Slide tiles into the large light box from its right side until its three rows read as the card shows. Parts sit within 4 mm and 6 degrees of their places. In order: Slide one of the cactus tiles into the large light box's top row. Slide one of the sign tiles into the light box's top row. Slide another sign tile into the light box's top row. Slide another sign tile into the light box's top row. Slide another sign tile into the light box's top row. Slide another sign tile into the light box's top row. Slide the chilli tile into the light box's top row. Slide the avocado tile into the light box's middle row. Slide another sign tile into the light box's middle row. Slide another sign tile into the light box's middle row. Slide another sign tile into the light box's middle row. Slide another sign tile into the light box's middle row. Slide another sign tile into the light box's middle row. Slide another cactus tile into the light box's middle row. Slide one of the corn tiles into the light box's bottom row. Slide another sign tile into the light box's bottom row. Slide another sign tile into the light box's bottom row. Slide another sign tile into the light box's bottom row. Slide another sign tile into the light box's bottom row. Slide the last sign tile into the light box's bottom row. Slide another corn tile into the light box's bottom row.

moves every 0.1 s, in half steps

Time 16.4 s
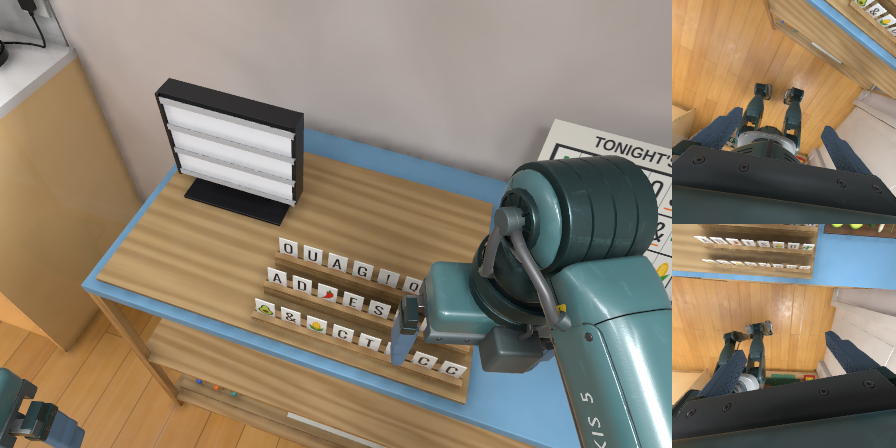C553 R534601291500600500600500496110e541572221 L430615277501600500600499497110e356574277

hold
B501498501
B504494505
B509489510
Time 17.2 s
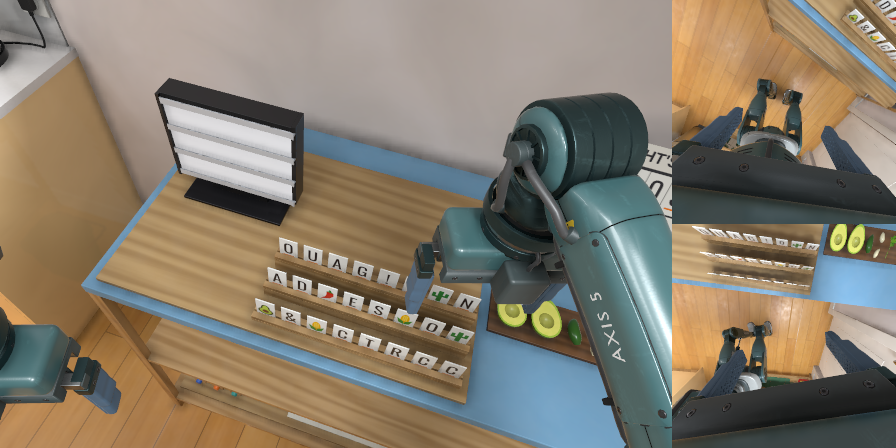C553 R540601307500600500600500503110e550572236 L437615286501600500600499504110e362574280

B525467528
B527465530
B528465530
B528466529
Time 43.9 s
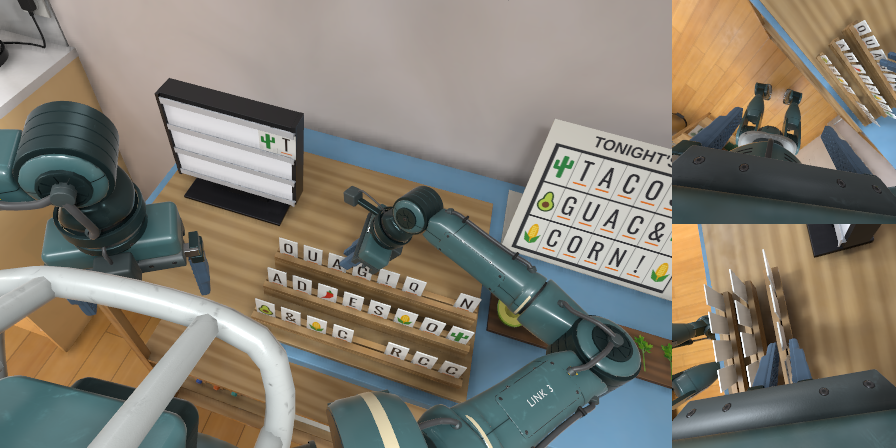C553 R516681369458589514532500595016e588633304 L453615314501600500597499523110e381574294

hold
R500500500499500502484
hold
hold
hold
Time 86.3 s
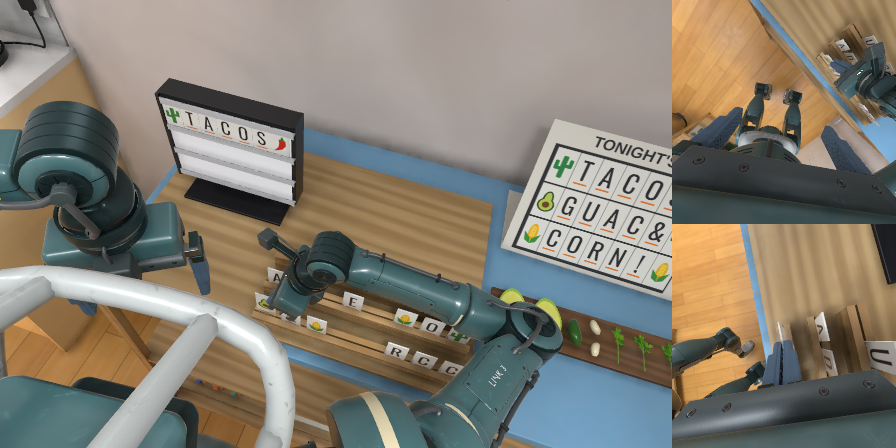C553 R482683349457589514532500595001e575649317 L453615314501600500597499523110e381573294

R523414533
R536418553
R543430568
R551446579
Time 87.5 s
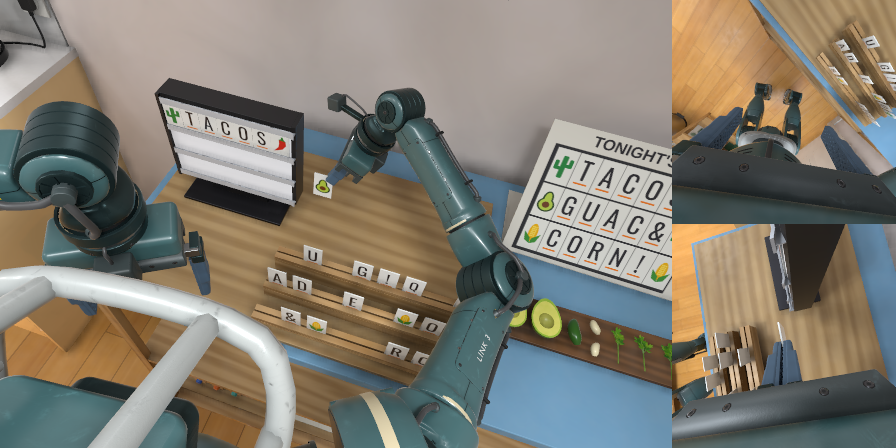C553 R507660403456589513532502595001e563636331 L453615314500600501597499523110e381574294

R477514551
R480510526
R491504509
hold
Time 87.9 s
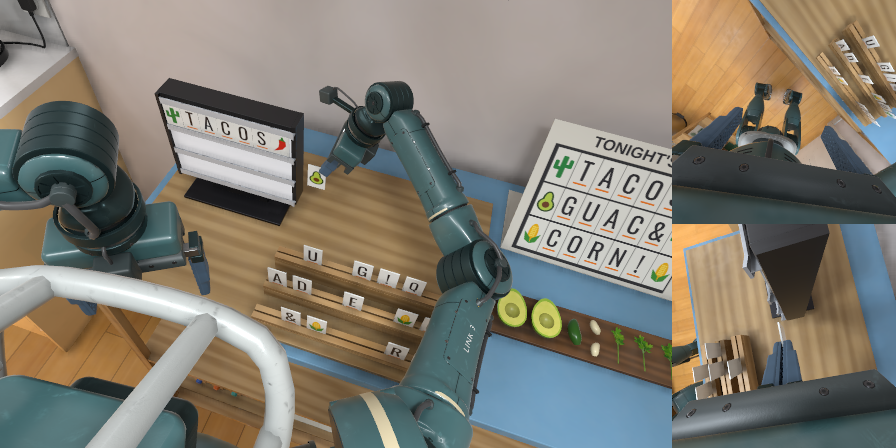C553 R504662407457589513533502595001e556636335 L453615314501600501597499523110e381573294

hold
R486504506
R470506509503500499500
R465504511
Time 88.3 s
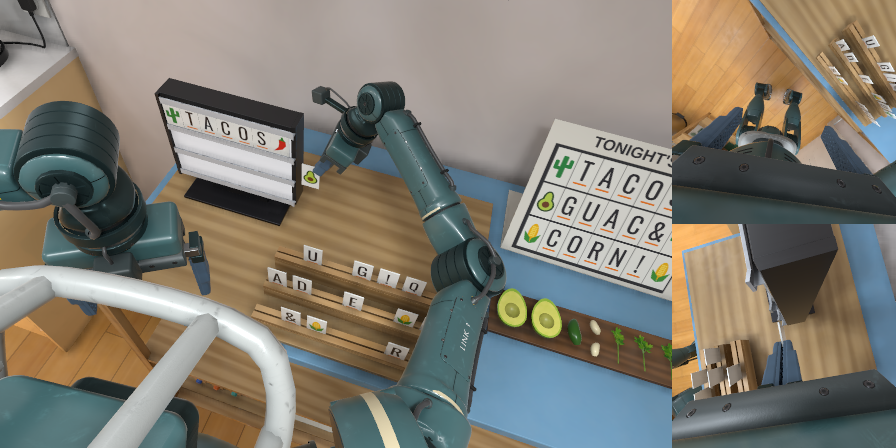C553 R500663409457589514533500595001e554636336 L453615314501600500597499523110e381573294

R472502510
R473500508
R473500508
R472500510
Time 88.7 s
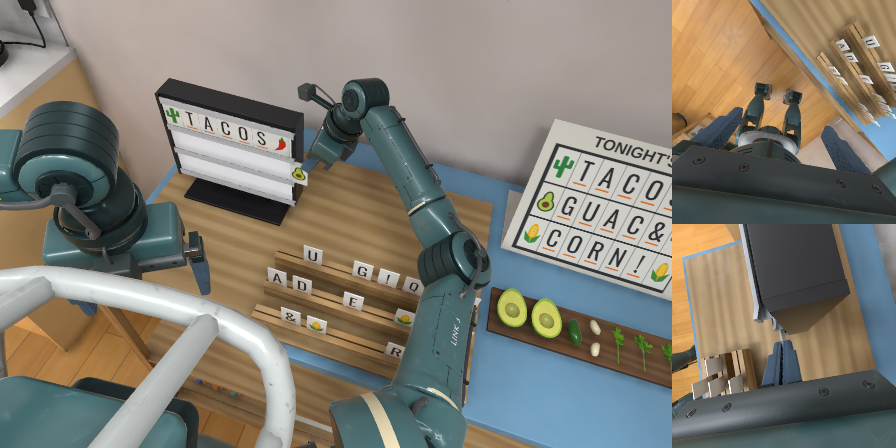C553 R494663411457589514533500595001e550635338 L453615314501600500597499523110e381573294

R475500509
hold
hold
R500500500
hold
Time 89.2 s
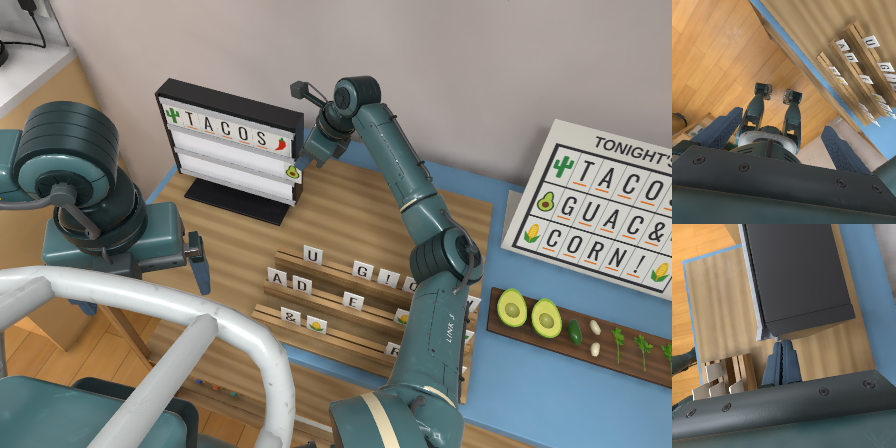C553 R492663412457589514533500594001e547635339 L453615314501600500597499523110e381573294

R498500499500500500515
hold
hold
hold
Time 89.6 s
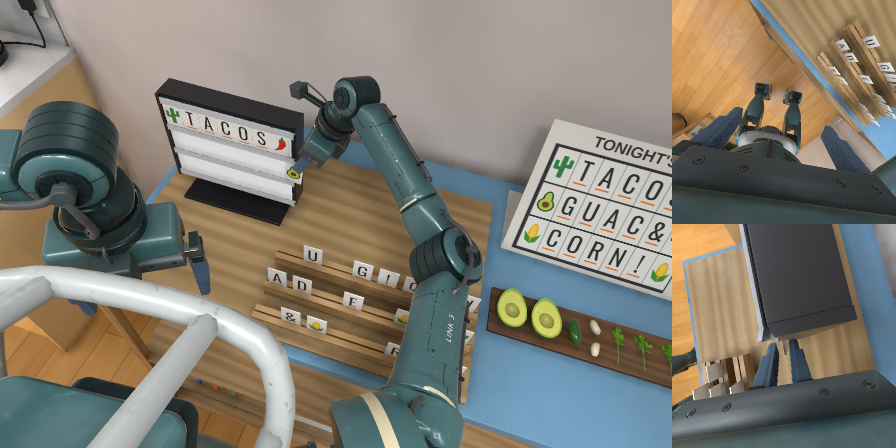C553 R491663412457589514533500594016e547635339 L453615314501600500597499523110e381573294

R504502500
R522512493
R535524485497500501500
R527526478
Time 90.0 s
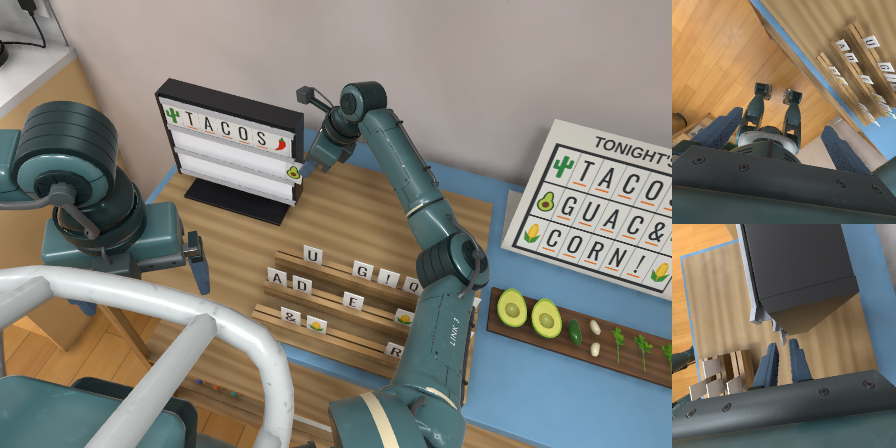C553 R495665410457589514533501594016e550637338 L453615314501600500597499523110e381573294

R507524479
R488516489
R478510502
R475506509
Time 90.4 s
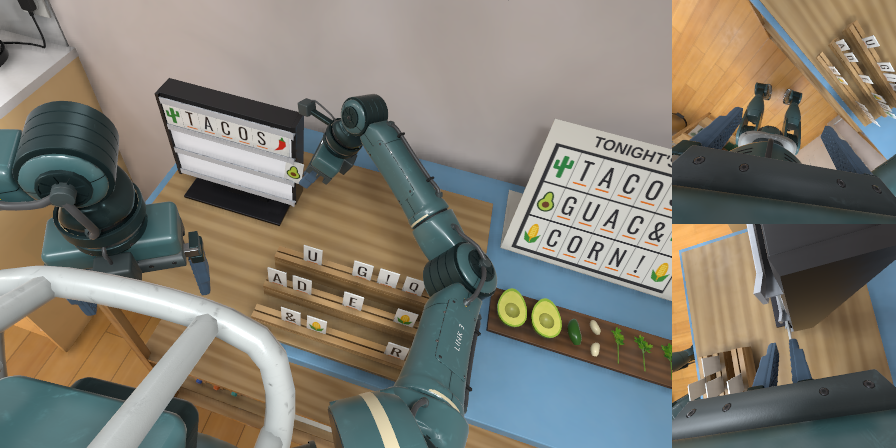C553 R494669408457589514533501594016e552639336 L453615314501600500597499523110e381573294

R475502509
R484498505
hold
hold
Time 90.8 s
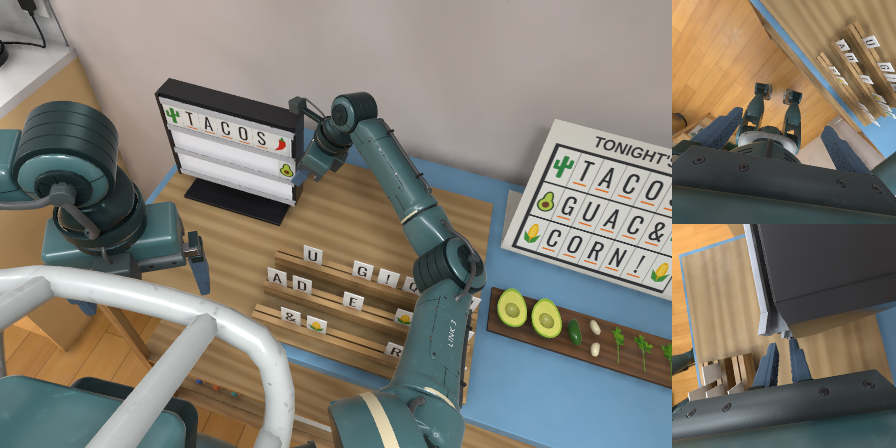C553 R491669409457589513533502594016e549639338 L453615314501600500597499523110e381573294

hold
R522498489
R546498472
R566498451e575504460
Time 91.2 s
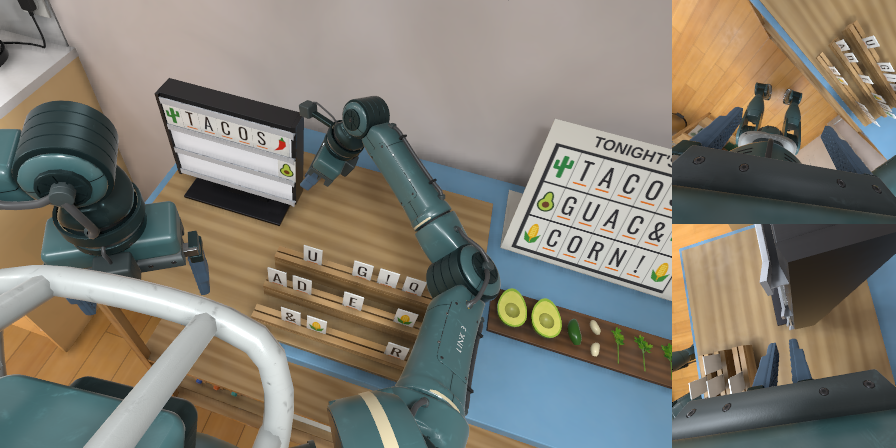C553 R497669405457589514533501594016e554640335 L453615314501600500597499523110e381573294

R574498433
R576500420
R570502415500498500500
R565504410
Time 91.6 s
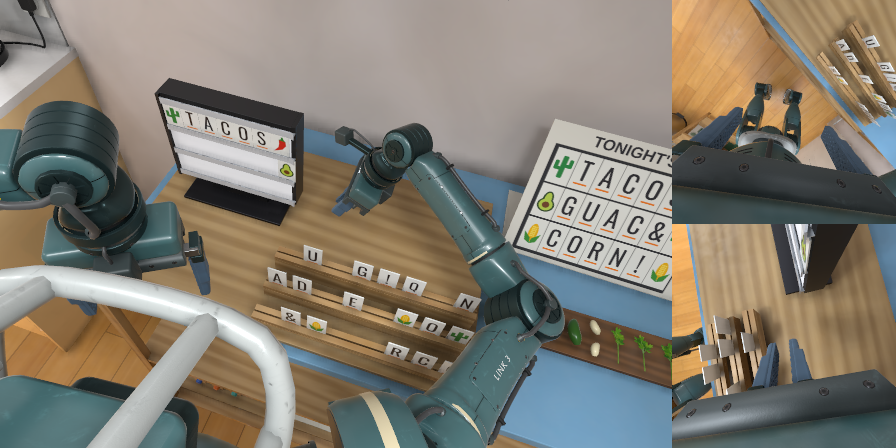C553 R513668388457589515533500595016e573640322 L453615314501600500597499523110e381574294

R565506407
R560510407
R556514412
R541522431
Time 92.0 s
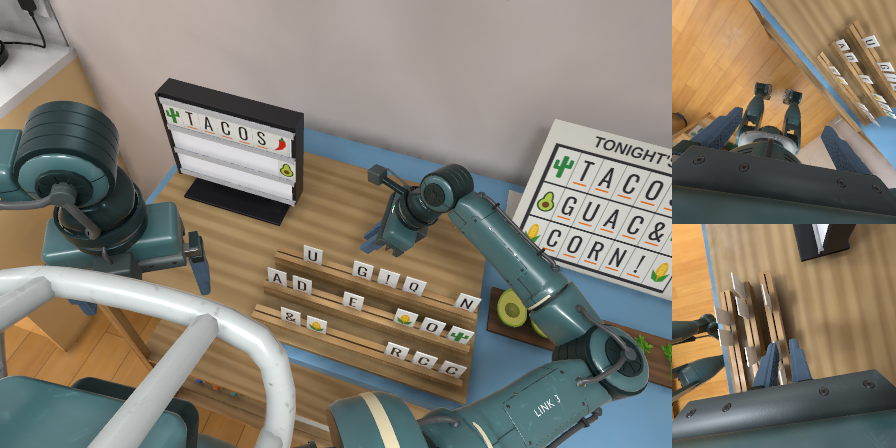C553 R525670369457589515533500595016e589633302 L453615314501600500597499523110e381574294

R527526453
R512520477
hold
hold
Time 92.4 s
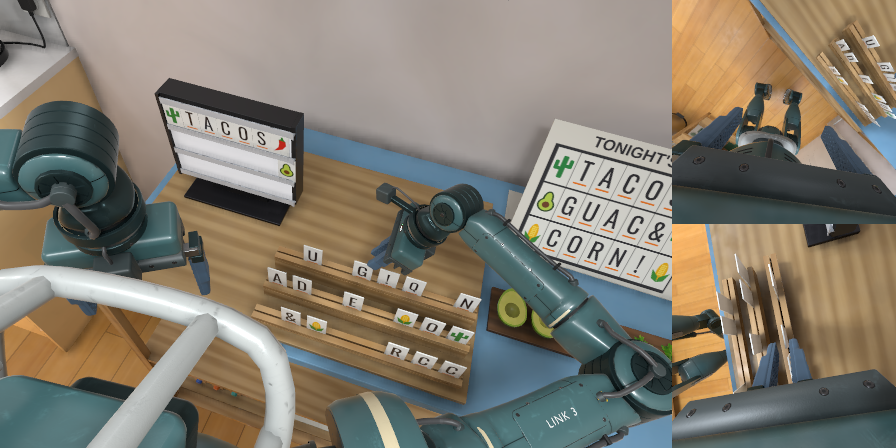C553 R528674365457589515532500595016e593628294 L453615314501600500597499523110e381573294

hold
R499518502
R499534502
R499536502
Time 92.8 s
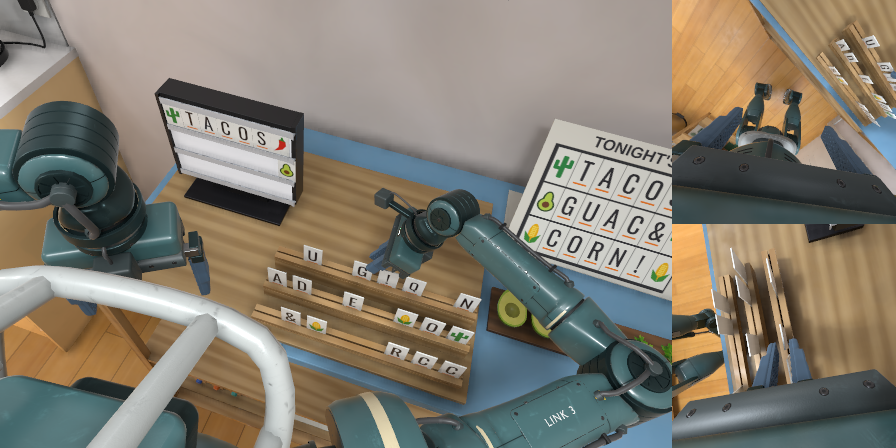C553 R528678365457589514532500595016e593629295 L453615314501600500597499523110e381573294

R502528501
R502516501
hold
R500500500
hold
R500500500500500500484
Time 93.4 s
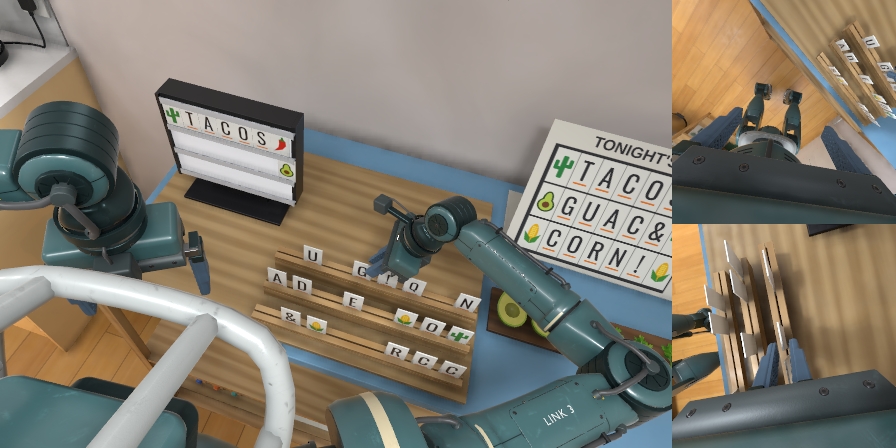C553 R528681365457589514532500595016e593629295 L453615314501600500597499523110e381573294

hold
hold
hold
R500496500
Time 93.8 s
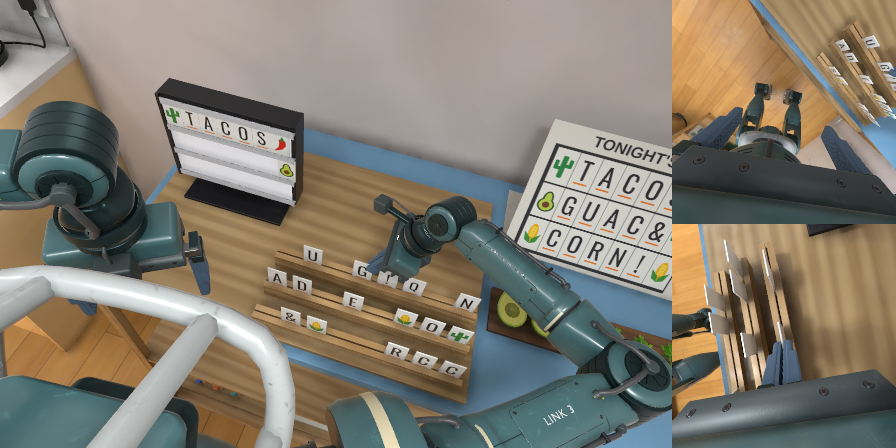C553 R528681365457589514532500595002e593629295 L453615314501600500597499523110e381573294

R499478502
R497458510
R487450538
R476450571e463536571
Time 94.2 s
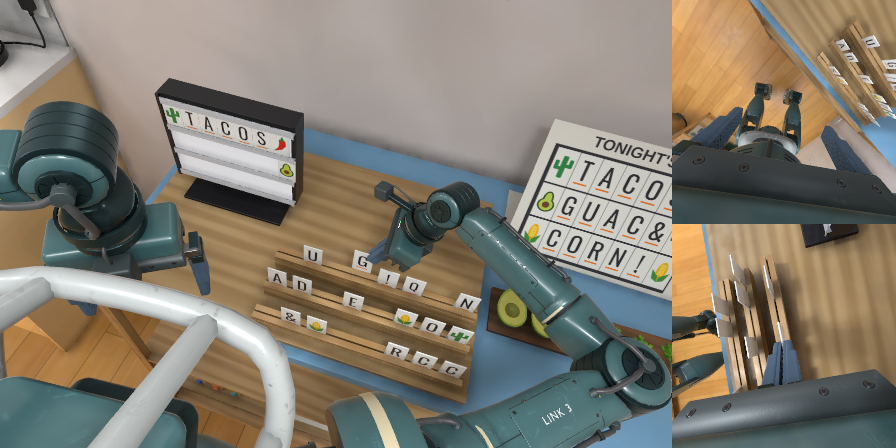C553 R527674369457589514532500595001e591632298 L453615313501600501597499523110e381573294

R467458589e443542592
R463464596e433534593
R459472596
R455474594
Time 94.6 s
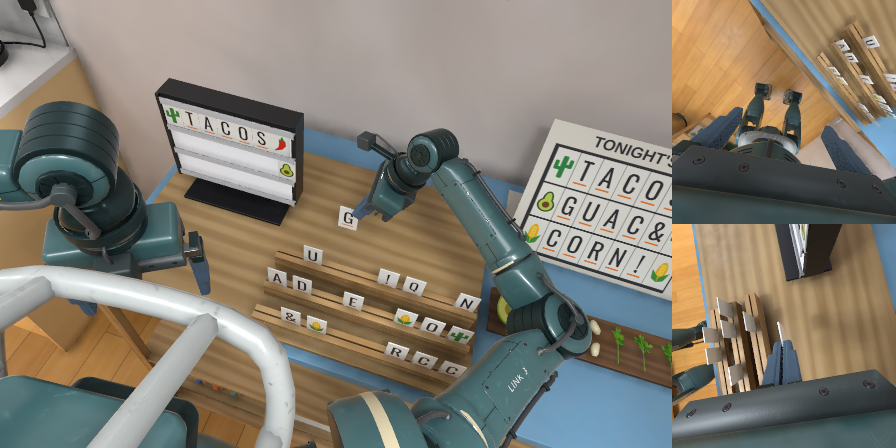C553 R519666388457589513532501595001e577639318 L453615314500600501597499523110e381574294

R446478589
R443482583
R446488564
R457496538
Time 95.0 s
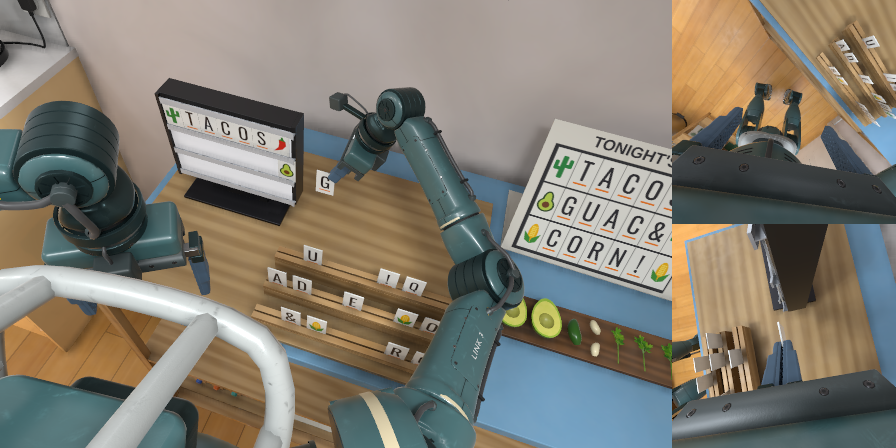C553 R507662405457589513532502595001e559637333 L453615314501600501597499523110e381573294

R476500519
hold
hold
hold
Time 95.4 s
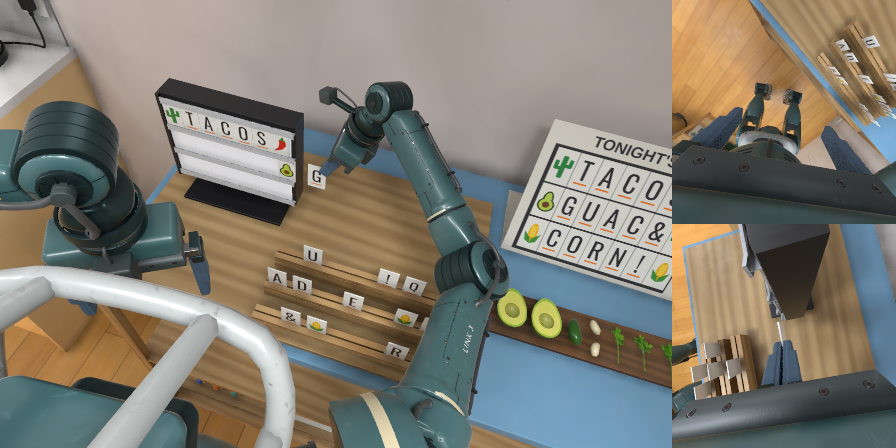C553 R504662408457589513532501595001e556636335 L453615314501600501597499523110e381573294

R485504503
R471506507502502501500
R466504509
R470502509
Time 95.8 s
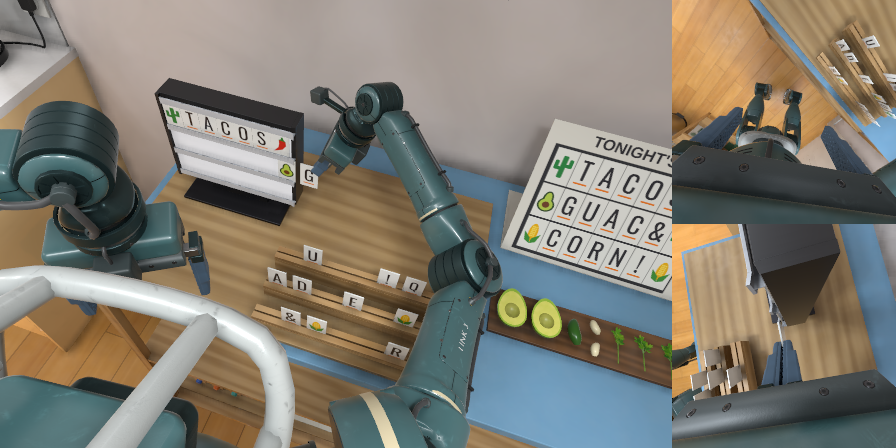C553 R499663409457589514533501594001e553637336 L453615314501600500597499523110e381574294

R472500510
R472500510
R472500510
R476500508
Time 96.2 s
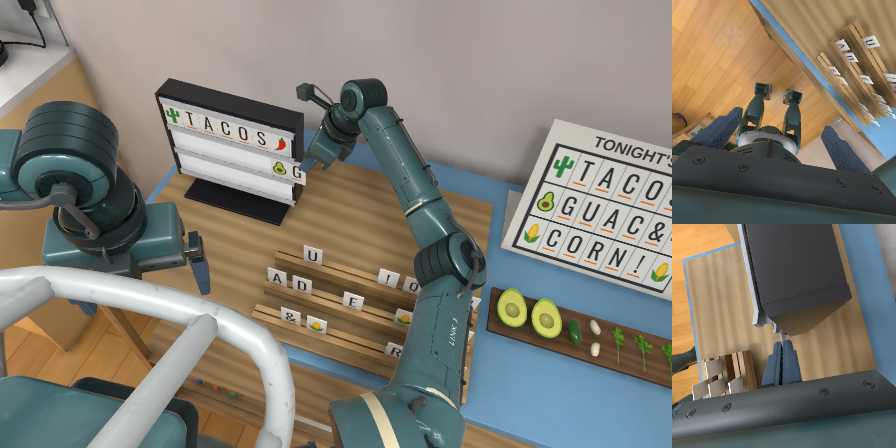C553 R493663411457589514533501594001e548636339 L453615314501600500597499523110e381574294

R486500504
hold
hold
R500500500500500500515
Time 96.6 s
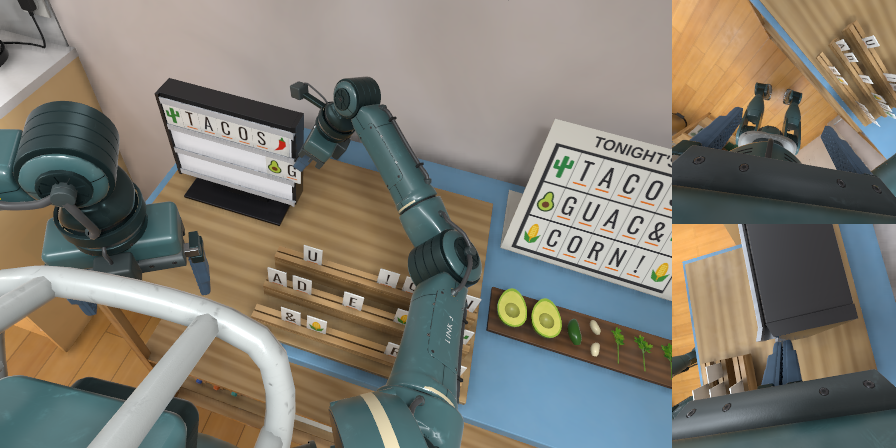C553 R491663412457589514533501594001e546636339 L453615314501600500597499523110e381574294

hold
hold
hold
R504500500
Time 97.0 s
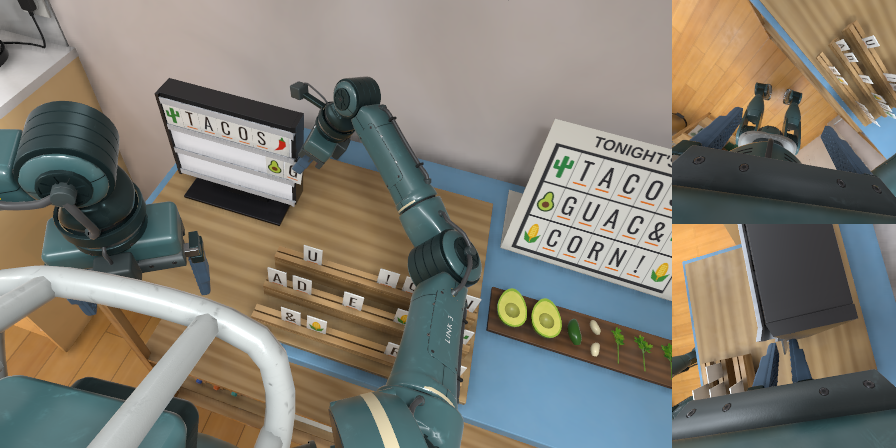C553 R491663412457589514533501594016e546636339 L453615314501600500597499523110e381574294

R522510493
R537522486498498499500
R527526478e534514482
R507522479e526512484
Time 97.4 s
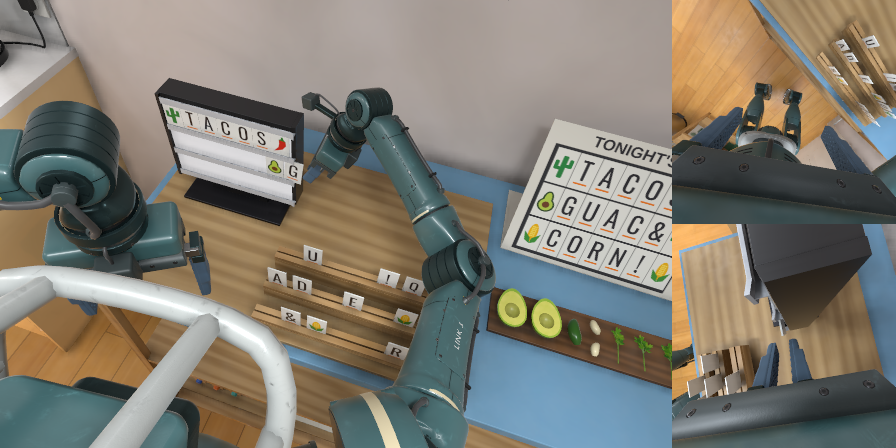C553 R497667408457589514532501595016e552638337 L453615314501600500597499523110e381574294

R488518489e507506495
R476510503e486504504
R473504508e480500508
R477500508
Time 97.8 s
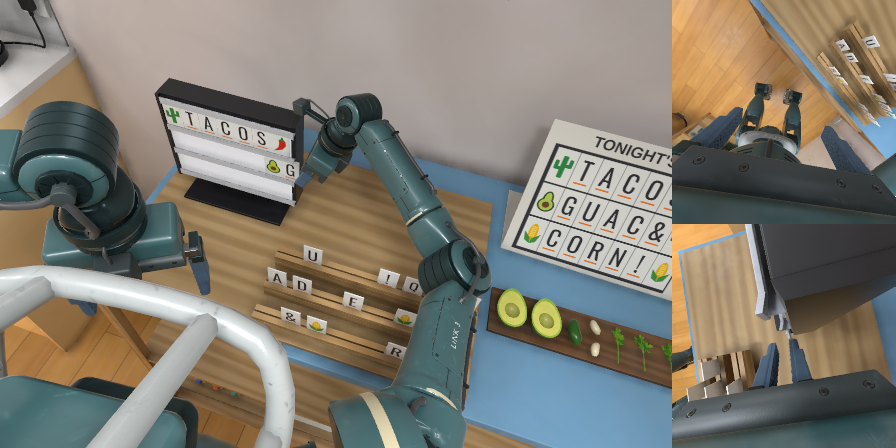C553 R492669408457589513532501595016e551639337 L453615314501600500597499523110e381574294

R486500506
R495500502
hold
hold
R517498489
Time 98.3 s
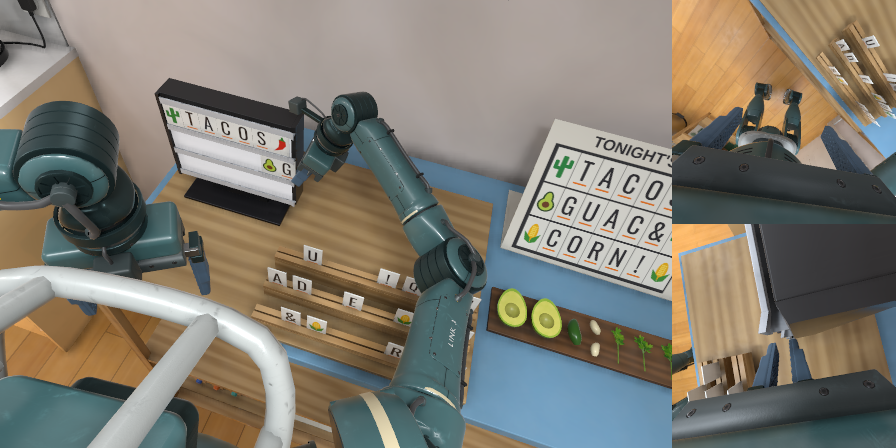C553 R491669409457589513532501595016e549639338 L453615314501600500597499523110e381574294

R535496473
R541496447
R538500423
R532502409
